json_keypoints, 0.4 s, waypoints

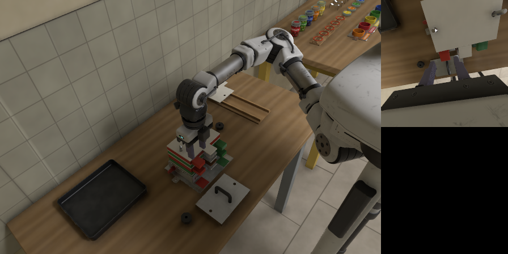R 539 253 174, 0 0 -100, 20 -98 0, 44. Base. Camera 53 582 856, 60 -39 -70, -60 -80 -7
{"arm": {"points": [538.9, 253.6, 293.9, 532.2, 284.4, 173.9, 544.8, 222.1, 174.0]}, "base": [0.0, 0.0, 0.000]}

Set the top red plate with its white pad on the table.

{"arm": {"points": [538.2, 253.9, 237.9, 531.5, 284.7, 117.8, 544.0, 222.4, 117.9]}}
